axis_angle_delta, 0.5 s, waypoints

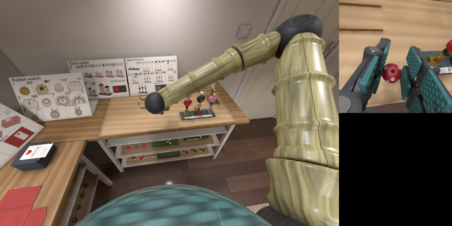R 671 -49 177, 71 -21 -68, -30 -95 -2, 26. Base. Head -7 45. Camera 131 -10 651, 70 -9 -71, -12 -99 0

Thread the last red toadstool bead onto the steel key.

position: 0.3 -12.7 4.9; rotation: -0.15 -0.16 -0.98 6.1; gripper: 2.0
base: 0.0 0.0 0.0
